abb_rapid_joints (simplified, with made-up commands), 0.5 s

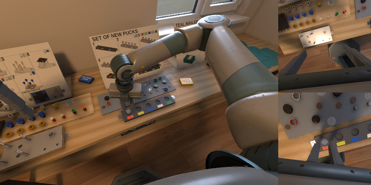R joints 94 26 -102 125 -93 79 -62, 453 -65 801, 0 0 -100, -33 -94 0, 26. L joints 110 62 -79 135 117 -103 77, 389 297 1014, 0 0 -100, 0 -100 0, 128. Torso joints 589. Camera 129 -21 1310, 62 -19 -76, -29 -96 0
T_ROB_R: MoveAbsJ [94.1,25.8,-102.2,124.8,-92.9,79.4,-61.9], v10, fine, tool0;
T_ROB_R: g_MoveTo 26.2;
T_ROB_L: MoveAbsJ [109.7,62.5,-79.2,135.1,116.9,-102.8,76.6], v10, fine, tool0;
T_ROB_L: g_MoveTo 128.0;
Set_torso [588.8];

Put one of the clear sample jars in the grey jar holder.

T_ROB_R: MoveAbsJ [93.4,25.7,-102.6,124.7,-93.8,78.9,-61.6], v20, fine, tool0;
T_ROB_R: g_MoveTo 16.6;
